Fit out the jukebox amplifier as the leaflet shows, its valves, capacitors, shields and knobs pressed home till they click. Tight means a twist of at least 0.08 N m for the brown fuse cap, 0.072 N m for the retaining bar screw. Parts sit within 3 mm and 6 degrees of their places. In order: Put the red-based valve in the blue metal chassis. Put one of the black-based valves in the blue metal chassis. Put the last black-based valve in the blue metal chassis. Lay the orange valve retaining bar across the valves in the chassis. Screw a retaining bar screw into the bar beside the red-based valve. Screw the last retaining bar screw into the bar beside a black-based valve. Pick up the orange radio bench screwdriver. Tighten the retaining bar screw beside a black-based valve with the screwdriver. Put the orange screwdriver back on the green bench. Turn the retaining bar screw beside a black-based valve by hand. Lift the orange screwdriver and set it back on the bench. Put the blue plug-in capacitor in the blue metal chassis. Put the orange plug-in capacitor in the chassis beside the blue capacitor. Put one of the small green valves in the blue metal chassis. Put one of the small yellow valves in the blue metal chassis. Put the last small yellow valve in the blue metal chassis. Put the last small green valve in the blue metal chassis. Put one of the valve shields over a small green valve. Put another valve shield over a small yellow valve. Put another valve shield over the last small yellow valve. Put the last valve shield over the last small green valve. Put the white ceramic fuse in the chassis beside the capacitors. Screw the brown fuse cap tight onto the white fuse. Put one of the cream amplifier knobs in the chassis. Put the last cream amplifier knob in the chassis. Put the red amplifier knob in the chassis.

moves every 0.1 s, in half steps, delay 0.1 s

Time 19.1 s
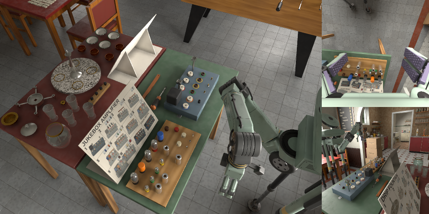C552 R556720340500600500463500407120e570695421

hold
B504498499
B513492495
B525483490
B537475485
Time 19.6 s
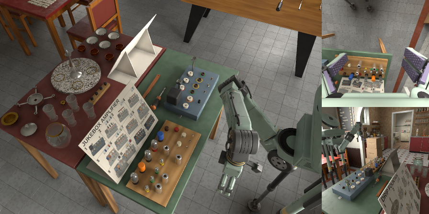C552 R553719346500600500461500408120e567695428

B545470483
B548468481
B546469482
B542472483
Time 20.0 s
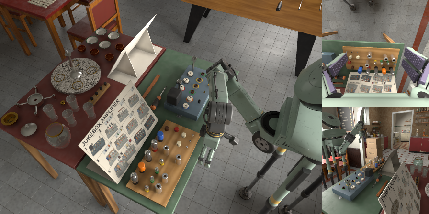C552 R539720374500600500456500410120e558696454

B535477486
B524484490
B512492496
hold
